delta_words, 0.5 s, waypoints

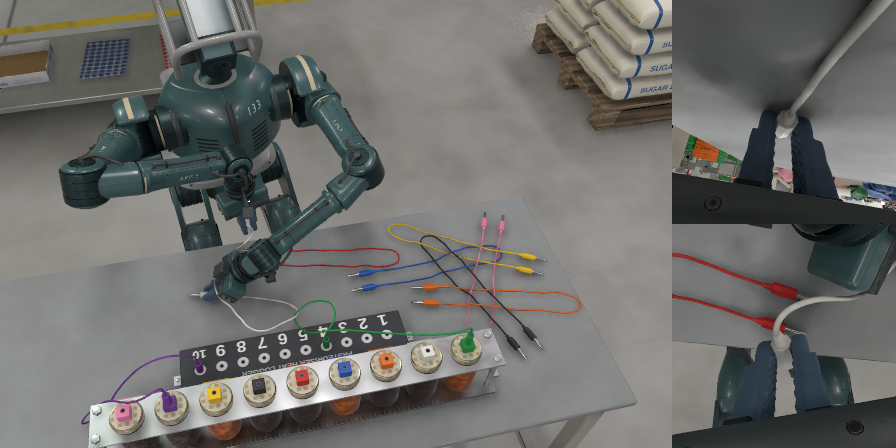R -216 1100 933, 3 100 -3, -86 1 -51, 14. L -315 1215 821, -71 70 -1, 1 0 -100, 14. Base. Camera 2050, 0 76 65, 100 1 0

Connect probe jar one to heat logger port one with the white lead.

R left 50 up 159 near 105 tipnear 25 ccw 9 tipright 18 close 14 L up 4 tipaway 0 close 13 B500500500
